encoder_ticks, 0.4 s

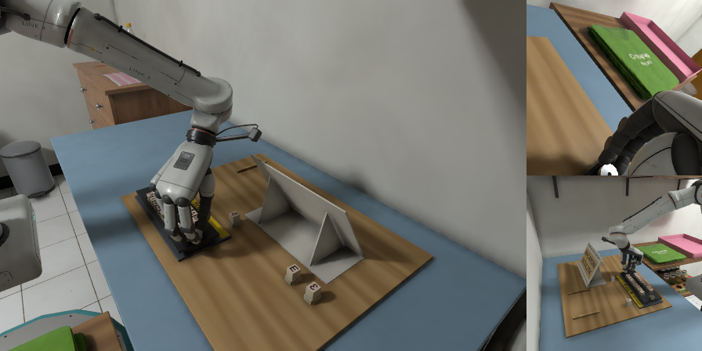R joints 20 29 94 -59 102 110, 491 -277 57, 0 -1 -100, -88 -47 0, 18, tips 20 44 177, 34 82 178, 9 84 179, -14 58 84, -30 58 76. Torso joints 424. Base. Camera 295 -808 511, 51 71 -49, 82 -58 0
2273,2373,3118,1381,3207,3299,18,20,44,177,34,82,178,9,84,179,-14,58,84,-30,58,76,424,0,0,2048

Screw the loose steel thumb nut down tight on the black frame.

2375,2499,2916,1501,3480,3533,3,22,54,174,33,78,177,8,77,176,-14,59,80,-31,59,72,424,0,0,2048
